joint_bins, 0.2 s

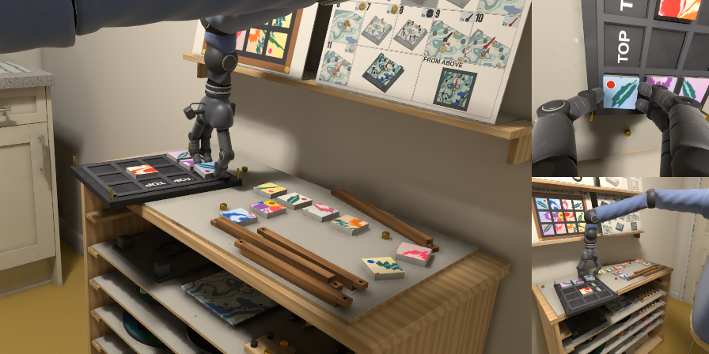R joints 101 29 -110 98 -67 6 90, 805 -85 56, 5 11 -99, 36 92 12, 53, tips 0 -38 176, 15 37 178, -15 37 178. Torso joints 641. Base. Camera -245 -902 493, 80 50 -33, 55 -83 7

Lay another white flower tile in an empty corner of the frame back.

127 128 128 128 128 128 128 64 128 121 130 128 134 130 128 134 130 128 128 128 128
